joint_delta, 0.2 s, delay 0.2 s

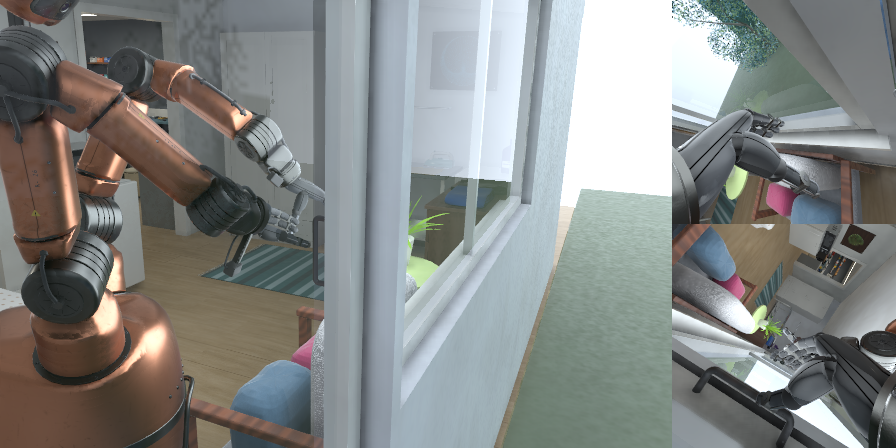R joints 13 -9 -1 143 -95 -39 -28, 400 -152 1398, 89 8 -45, -9 100 0, 56, tips 13 4 104, 18 73 105, 3 73 105, -10 74 102. L joints -37 24 -3 108 -58 41 71, 471 -20 1371, 0 0 -100, -100 0 0, 81, tips 13 10 103, 18 -89 104, 3 -89 105, -11 -90 102. Torso joints 387. Camera 142 -1086 1691, 32 91 -27, 94 -33 1

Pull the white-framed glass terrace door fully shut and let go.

R472523526494436462529499t500501500i500500500m500500500r500500500 L500499500501500500501500
